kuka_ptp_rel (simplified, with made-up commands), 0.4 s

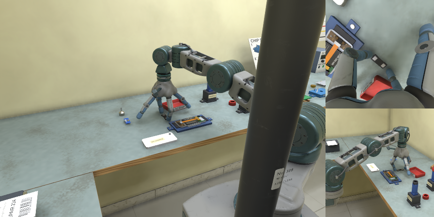R joints 62 -84 63 27 -27 90 43, 616 84 18, 0 0 -100, 100 9 0, 60, tips 0 -40 158, 121 0 140, 0 39 157, -121 0 140. Torso joints 467. Base. Camera -247 356 465, 87 -26 -42, -30 -95 -3

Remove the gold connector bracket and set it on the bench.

PTP_REL {A1 2.86, A2 -1.57, A3 -7.36, A4 7.28, A5 -1.04, A6 0.05, A7 -0.25}
GRIP(0.0)
SET_thumb({thumb_x 0.0, thumb_y 21.9, thumb_z -10.2})
SET_index({index_x -1.9, index_y 0.0, index_z 1.6})
SET_middle({middle_x 0.0, middle_y -29.7, middle_z -17.1})
SET_ring({ring_x 1.9, ring_y 0.0, ring_z 1.6})
